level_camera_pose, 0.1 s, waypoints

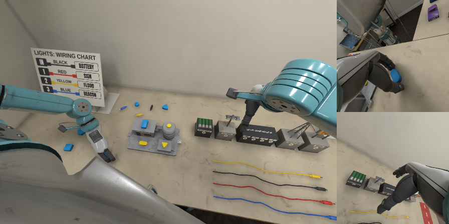R 241 347 269, 0 100 0, 48 0 88, 96, tips 15 -12 123, 21 106 124, 4 106 125. L -270 594 245, 0 100 0, -66 0 75, 57, tips 15 -11 125, 21 -83 125, 4 -83 126. Base. Head 29 52. Camera 610, 0 78 62, 100 0 0
R560587317500600500548500588096t500500500i500500500m500500500 L432649311500600500434500575057t500500500i500500500m500500500 B500500500 E500500

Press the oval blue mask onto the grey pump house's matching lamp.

L433649311500600500434500575048t500495500i500504500m500503500 E500498
